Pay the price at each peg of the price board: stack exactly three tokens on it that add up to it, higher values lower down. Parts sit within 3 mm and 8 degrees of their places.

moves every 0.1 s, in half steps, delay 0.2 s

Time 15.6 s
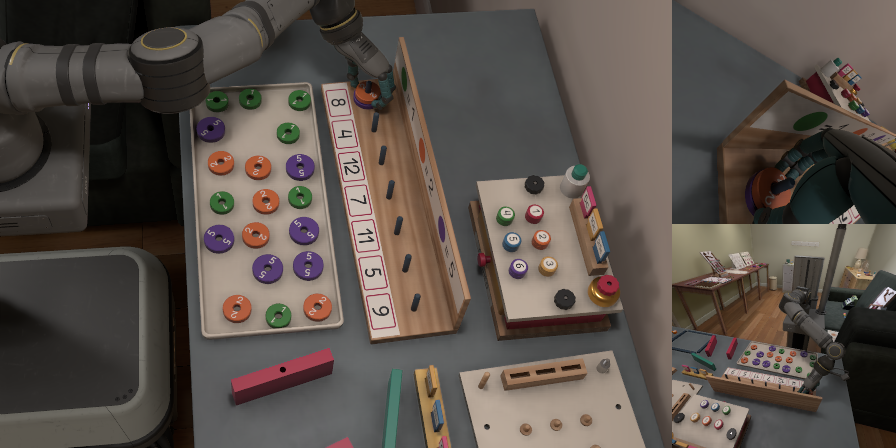C559 R530797486500600500576500435039t512513604i518565605m503564605e462733440

hold
hold
R500482497500498500500
R497464497500494500500t500502500i499500500e495468494
R485448498500490500500i499498500m501499500e489452483
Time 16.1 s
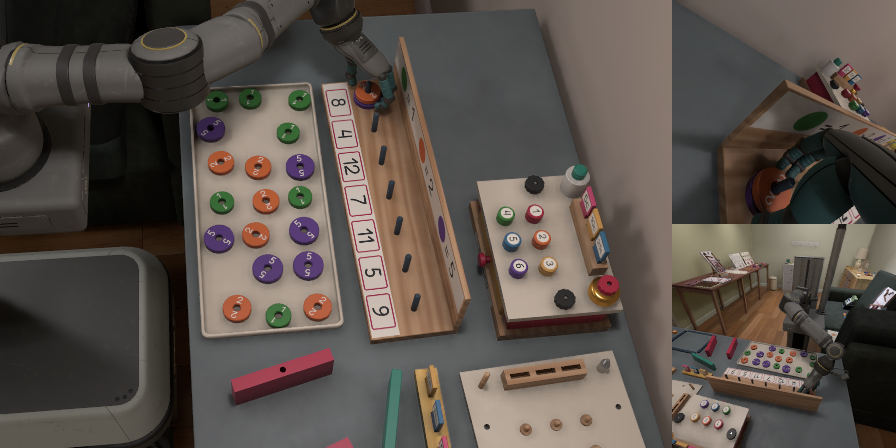C559 R530797486500600500576500435046t512510604i518569605m503568605e462732440

R469442499500486500500
R445446499500482500500i500499500
R424454497500478500500
R404472496500474500500
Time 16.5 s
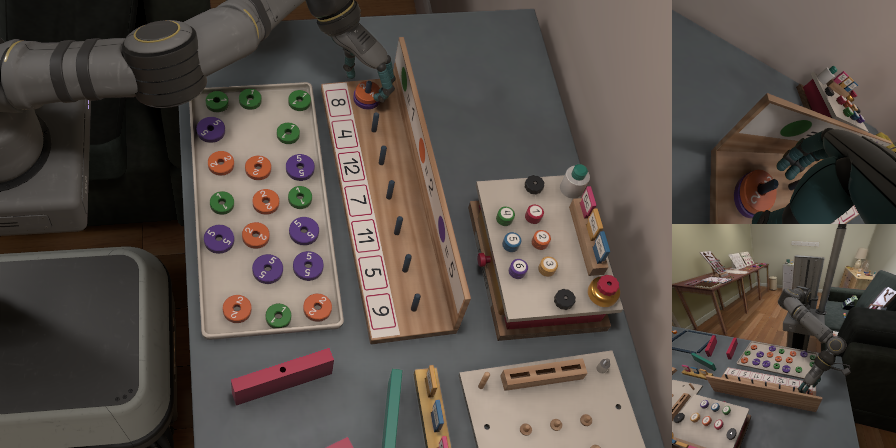C559 R528790486500600500580500439044t512511604i517567605m504568605e460725436

R388490497501472501500
R378512498501472501500
R373528498501472501500
R376542498500472503500
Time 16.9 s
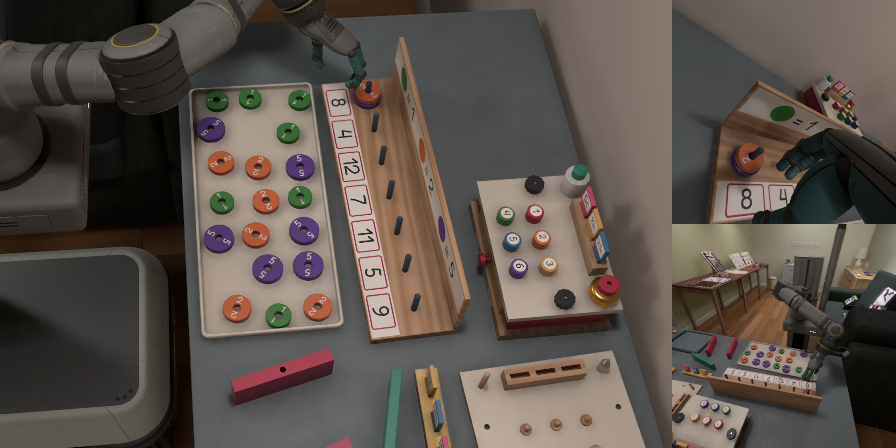C559 R512785486501600500587499451043t512511604i517567605m504568605e456718426

R384550498499474501500
R401552499500478503500
R419546498500482500500
R448532499
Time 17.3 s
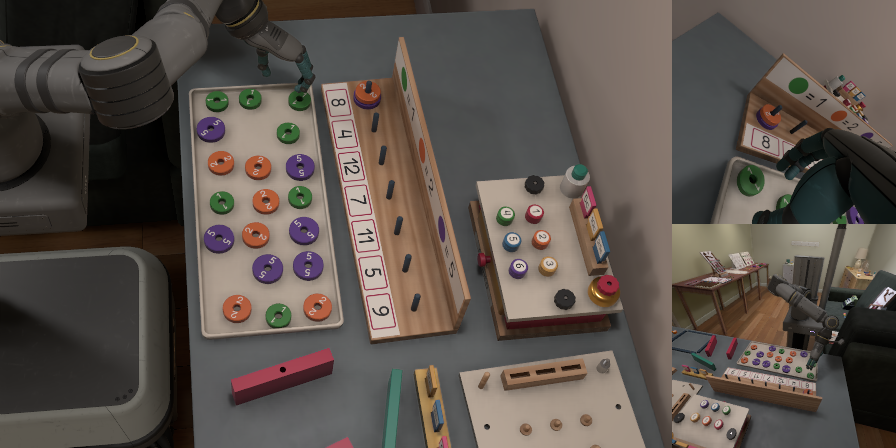C559 R493792486501600500594499465043t512511604i517567605m504568605e453715421

hold
hold
hold
hold
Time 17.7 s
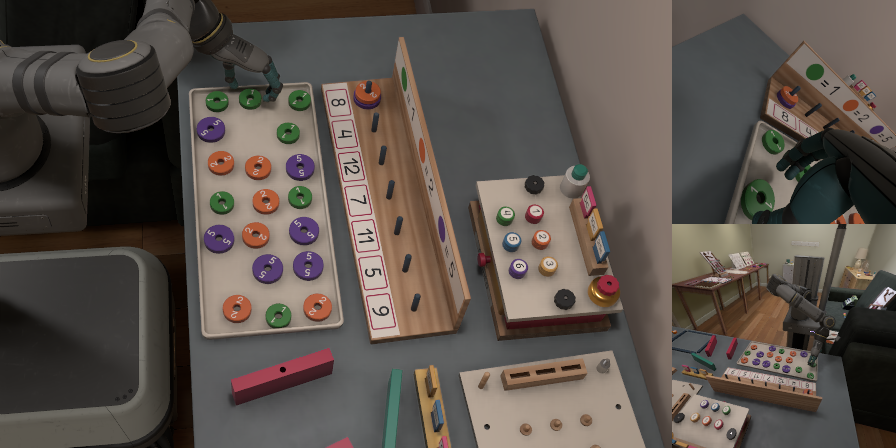C559 R484797486501600500596499471043t512511604i517567605m504568605e453716420

R501514499
R501528499t500503500i500497500m500498500
R501532499t500508500i500492500m500492500
R500528500t500512500i500488500m500488500
Rt500502500i500499500m499500500
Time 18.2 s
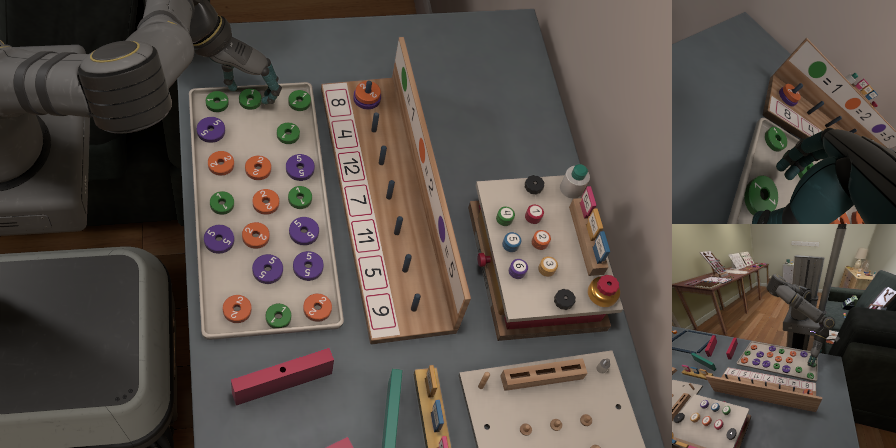C559 R484800486500600500596500471041t512513604i517566605m504566605e454717421

Rt501505499i500498499m500501500
Rt501509498i500496499m500500499
R501496499t501509498
R501474499501502501500t501509498i500493499m500496499
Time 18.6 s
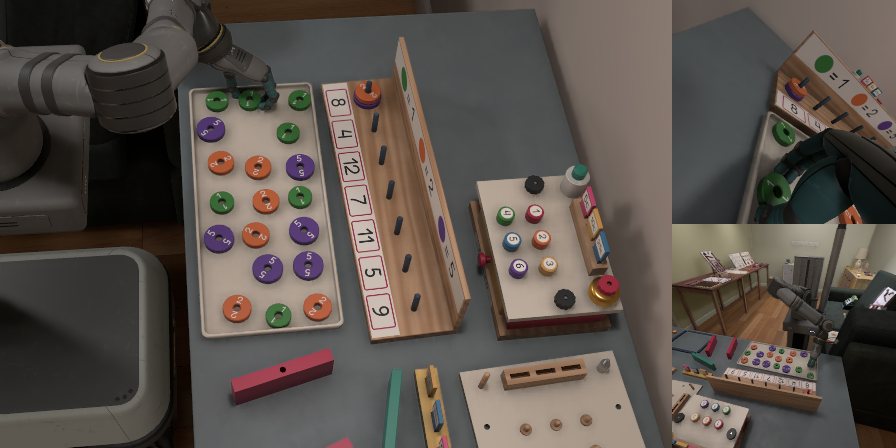C559 R484802486500600500596500471031t513518604i518561605m504563605e454718422

R507448499500506500500e488484490
R526430498500512500500t500509498i500492498m500495499
R552426498500520500500
R585436498500526500500
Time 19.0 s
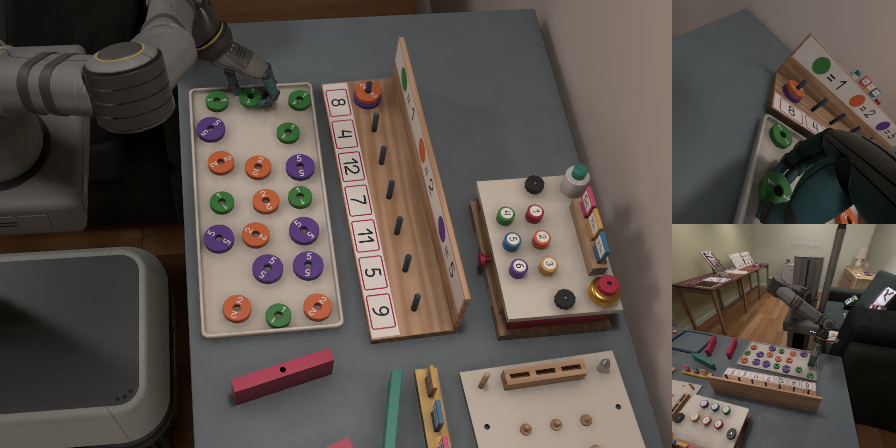C559 R485798486500600500595500470029t513519604i518560605m504562605e453716420

R610448499500530500500
R632464501500532500500
R640478502500534500500
R643490502500534500500
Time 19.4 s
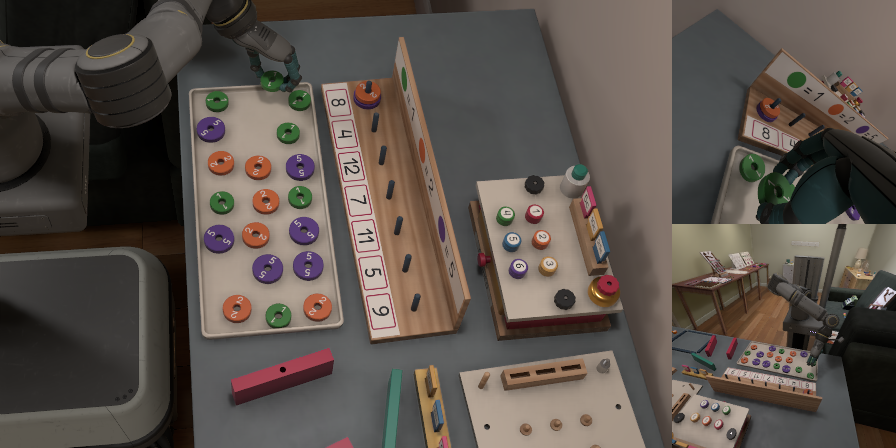C559 R498788486500600500590500457029t512519604i518559605m503561605e454715424

R636500503500530500500
R617506501499526499500
R595510500500520497500
R559508500500514497500e515538540
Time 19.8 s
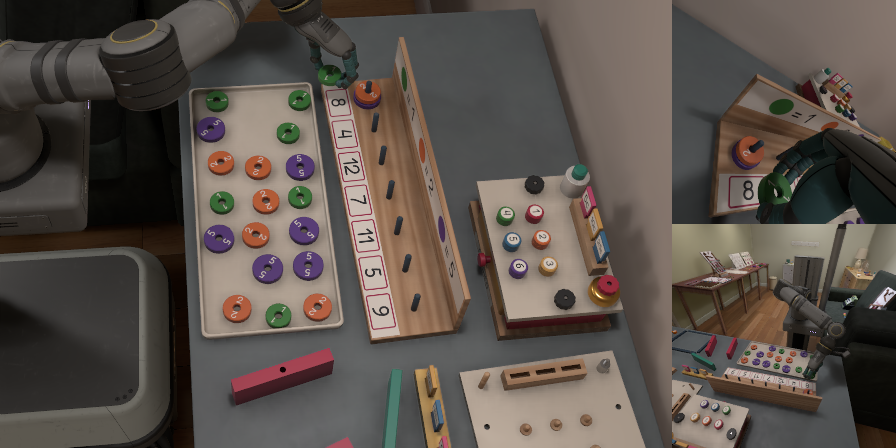C559 R521786486499600500581501441029t512519604i518559605m503561605e459722435

R533506500
hold
hold
hold
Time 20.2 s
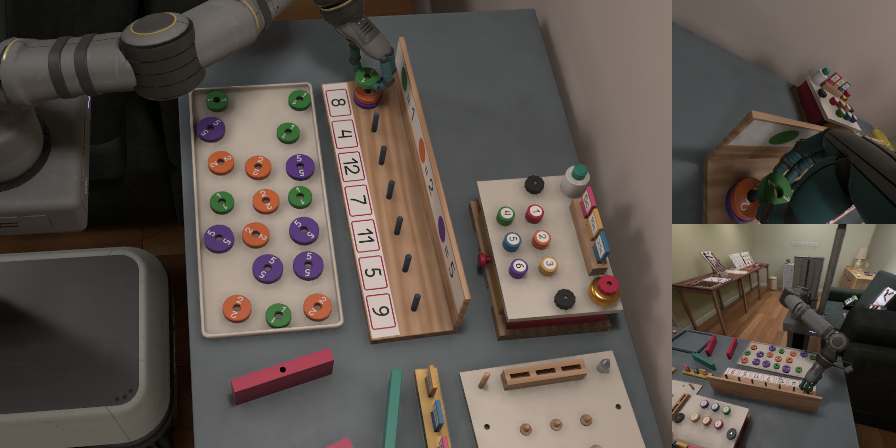C559 R530787486499600500576501435029t512519604i518559605m503561605e461727440

Rt502511498i499494499m500497499
R500502500
R500506503e504518499
R501512504e506528497
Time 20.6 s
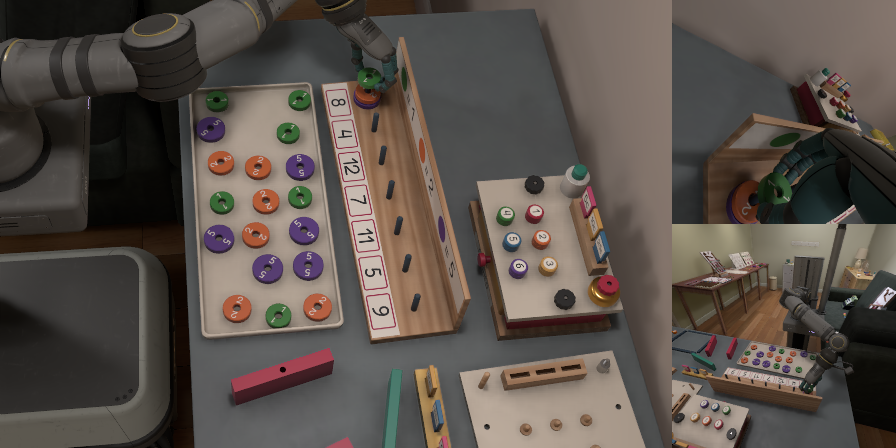C559 R531787486500600500576500435029t513519604i518560605m503561605e461727440

R501518504e507532499
R501524501
R500530500
R499530499t500505499i500496499m500498499
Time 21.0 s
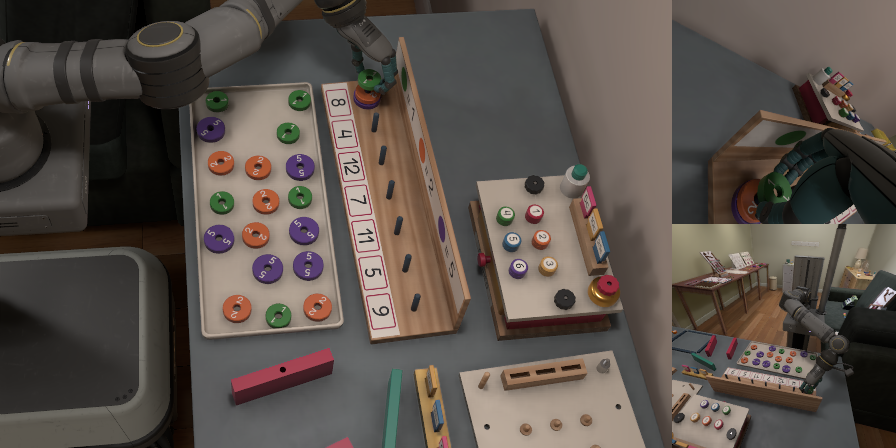C559 R531790487500600500576500435029t513519604i518560605m503561605e462731440

R499524499t500499500i500499500m500499500
R500516500i500501500m500501500e501516499
Rt500499500i500502500m500502500
Rt500498500i500503500m500503500
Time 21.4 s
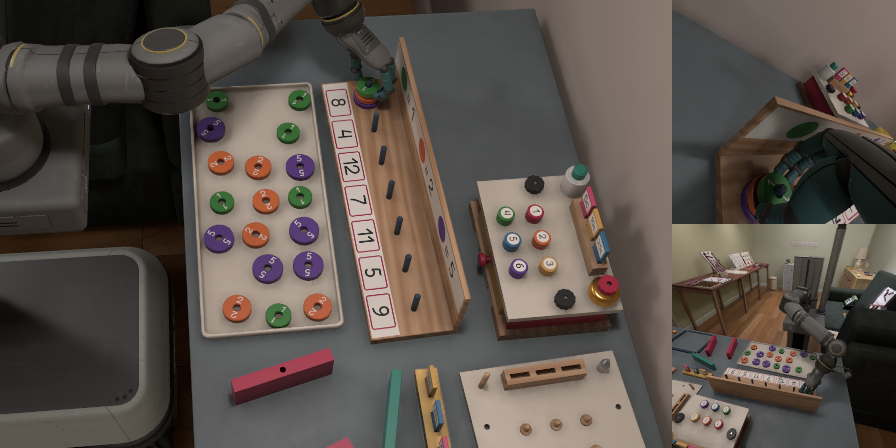C559 R531794487500600500576500435031t513517604i518561605m503562605e462733440

Rt500497500i500503500m500503500
Rt500495500i500504500m500504500
hold
R499494499
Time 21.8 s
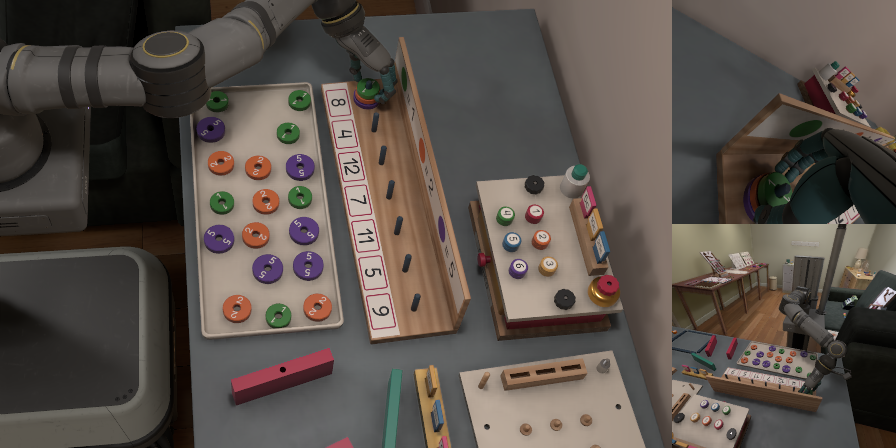C559 R531795487500600500576500435039t513514604i518565605m503566605e462734440

R499472499t500496500i500503500m500502500e496476498
R496448496i500503500e493460495
R481432485e487436482
R460430474e480430464
R434442460500502500500e473430441
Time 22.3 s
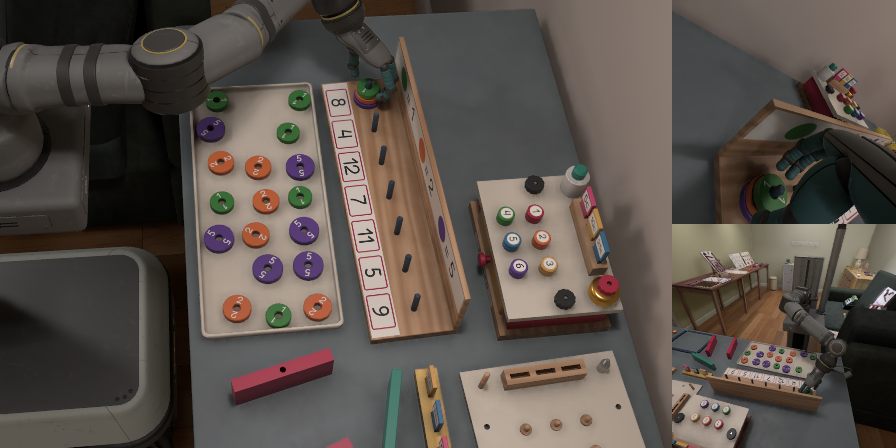C559 R531790487500600500576500435046t513510604i518568605m503568605e462729440

R413456450500504500500
R395476439499506501500
R383494431499506501500
R376512427500508503500
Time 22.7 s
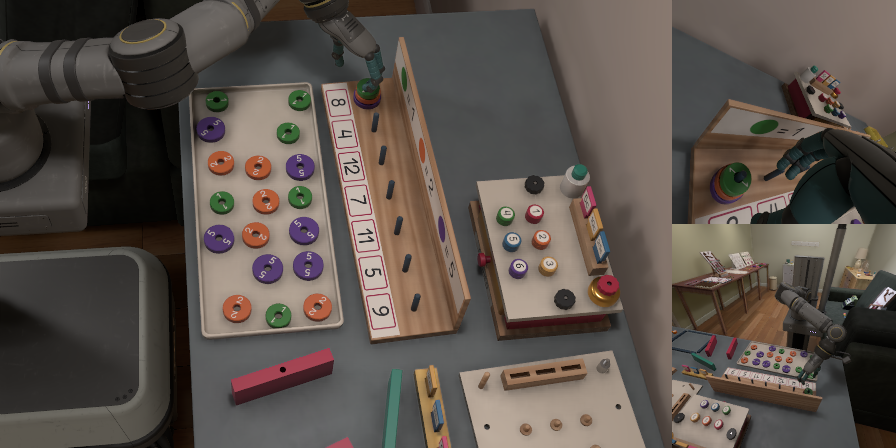C559 R520781481501600500575500434047t513509604i518569605m503568605e457719429

R373526427500510503500
R373540427500510503500
R376550430499510501500
R383558431500510500500e460498442
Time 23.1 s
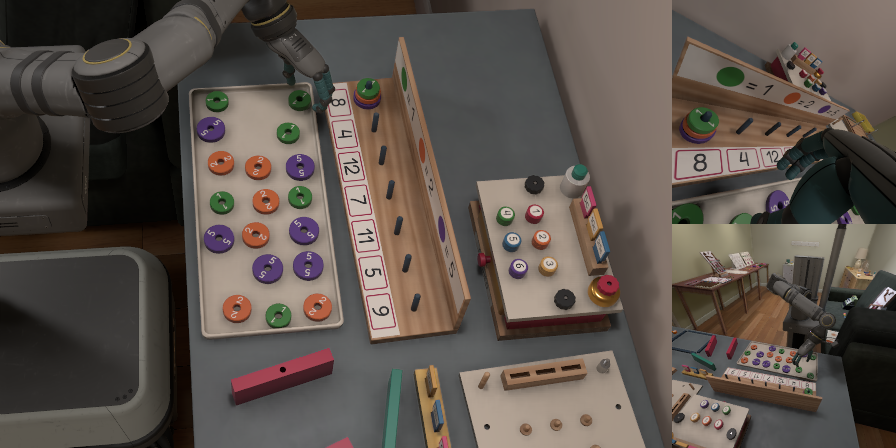C559 R501783470500600500572500431047t513509604i518569605m503568605e449713415

R392558439500512500500e467506449
R409554448501510501500
R427546459500508503500
R453530473
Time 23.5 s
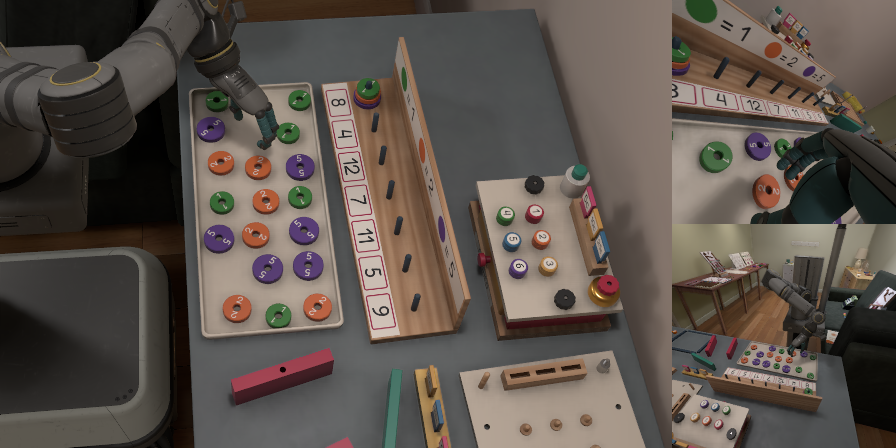C559 R482792459501600500568500427047t513509604i518569605m503568605e443713407

R477516486
hold
hold
hold
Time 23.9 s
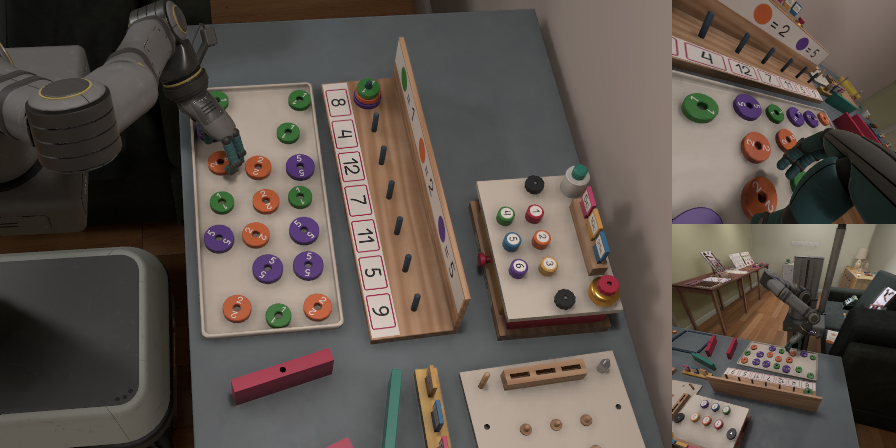C559 R474797455500600500566500425047t513509604i518569605m503568605e441714405

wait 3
R503500500
hold
hold
R500500500
hold
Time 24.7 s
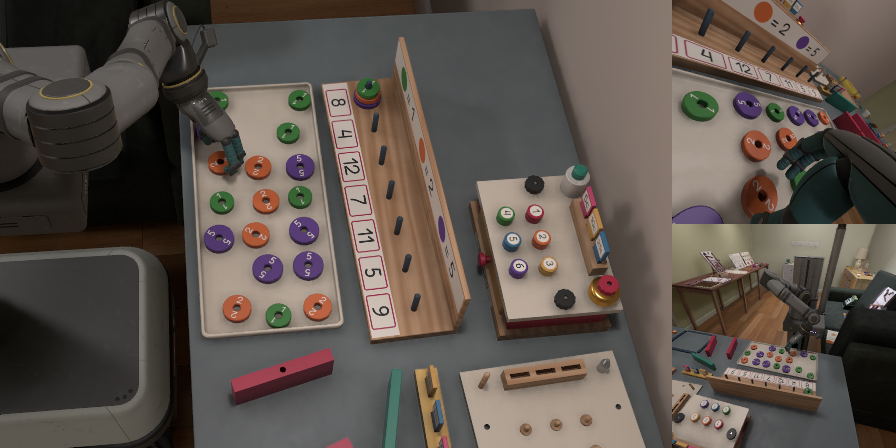C559 R474797455500600500566500425047t513509604i518569605m503568605e441714405

hold
R499516499
R500530497t500504500i500497500m500498500
R500536497t500509500i500491500m500492500
R501528499t500503500i500496500m500497500
R500516500t500506500i500497500
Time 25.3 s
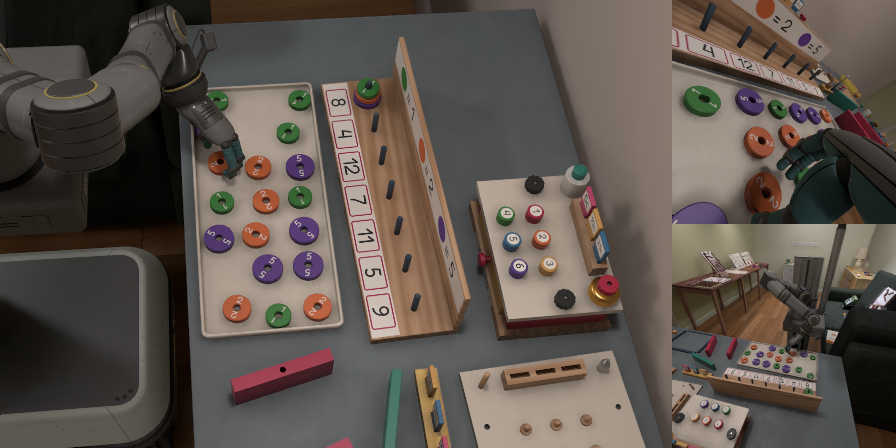C559 R474801455500600500566500425040t513513604i518565605m503566605e443715406

Rt500509499i500496500m500499500
Rt500511498i500494499
R500498500i500493499m500497500
R501476499t501510498i499491498m500496499
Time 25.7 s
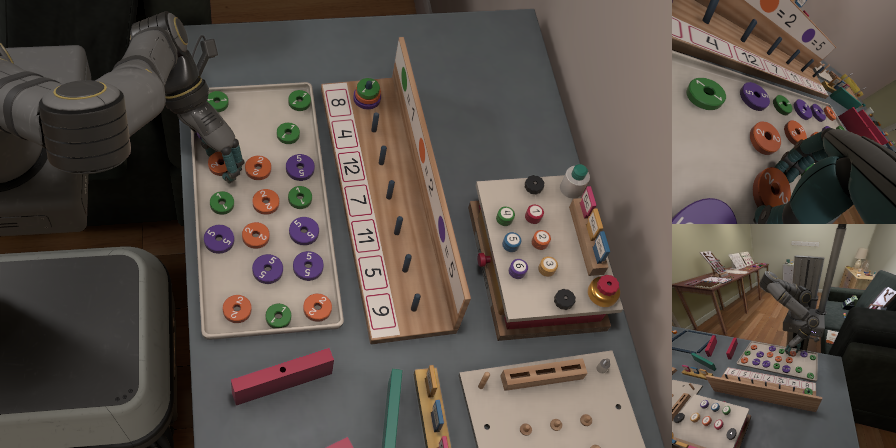C559 R474802455500600500566500425034t513517604i518564605m503563605e444716406

R508450500e479482489
R529428505e479476492
R556424514e490482501
R590434524500498500500e509490519
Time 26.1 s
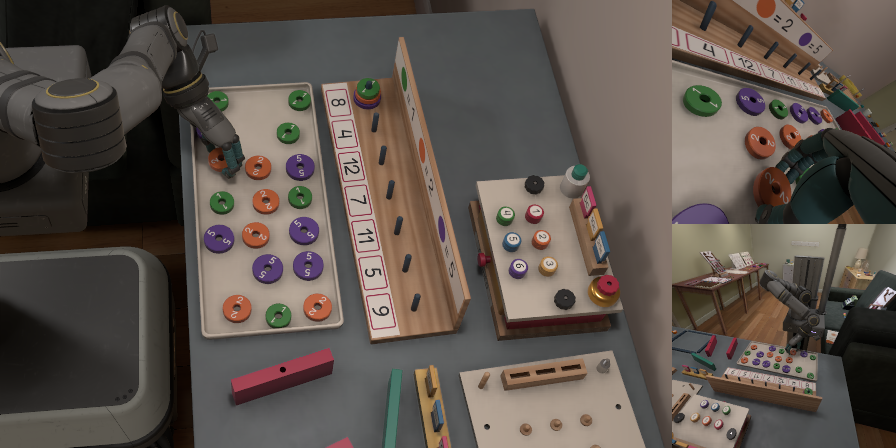C559 R475796455500600500566500425033t512517604i517563605m503562605e441714405

R613446532500496500500e527500532
R632462537500494500500e541512544
R640474540
R644488541501494499500
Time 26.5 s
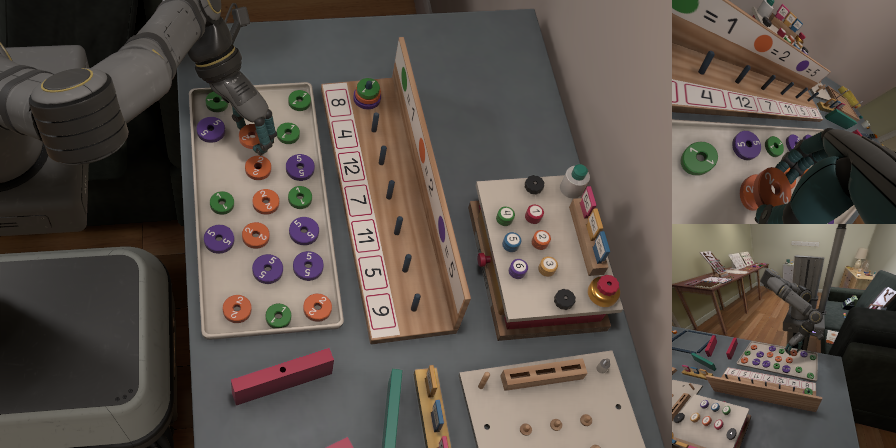C559 R491787459499600500567500426033t512517604i517563605m503562605e444713409

R646496540500494497500
R643504540500494497500
R637508537500494497500
R619512532
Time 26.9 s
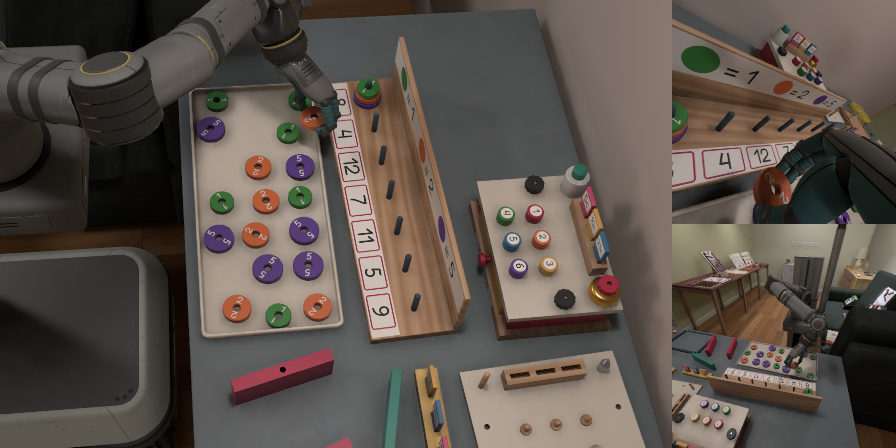C559 R514785466499600500570501428033t512517604i517563605m503562605e453718419

R597512525
R562510517
hold
R510502502499498499500
